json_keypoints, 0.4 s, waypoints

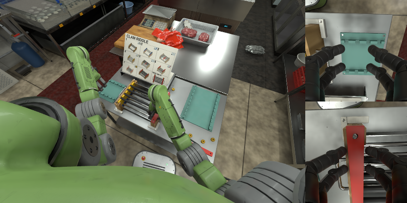R 387 58 105, 1 0 -100, 24 97 0, 29, tips 19 -23 146, 18 23 146, -18 23 146, -18 -23 146. L 478 482 167, 0 0 -100, 24 97 0, 38, tips 18 27 147, 18 -27 147, -18 -27 147, -18 27 147. Base. Head 13 60. Camera 98 17 783, 49 11 -87, 23 -97 0
{"right": {"points": [386.2, 58.1, 224.9, 380.8, 33.6, 105.0, 392.8, 81.6, 104.8], "thumb": [18.6, -22.6, 145.7], "index": [18.4, 22.9, 145.6], "middle": [-18.4, 23.0, 146.2], "ring": [-18.4, -22.9, 146.3]}, "left": {"points": [477.7, 482.7, 287.3, 484.7, 510.2, 167.2, 470.8, 454.1, 167.4], "thumb": [18.4, 27.0, 147.1], "index": [18.4, -26.8, 146.7], "middle": [-18.4, -27.0, 146.5], "ring": [-18.4, 27.0, 146.8]}, "base": [0.0, 0.0, 0.000], "head": [0.228, 1.045]}

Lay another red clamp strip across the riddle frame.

{"right": {"points": [388.6, 51.5, 245.6, 382.0, 24.7, 125.6, 395.5, 78.1, 125.6], "thumb": [18.6, -25.5, 146.7], "index": [18.4, 26.0, 146.6], "middle": [-18.4, 25.0, 146.2], "ring": [-18.4, -25.8, 146.7]}, "left": {"points": [477.6, 482.7, 287.2, 484.6, 510.2, 167.1, 470.7, 454.2, 167.3], "thumb": [18.4, 27.1, 147.0], "index": [18.4, -26.5, 146.6], "middle": [-18.4, -27.5, 146.5], "ring": [-18.4, 26.5, 146.7]}, "base": [0.3, -0.3, 0.000], "head": [0.226, 1.042]}
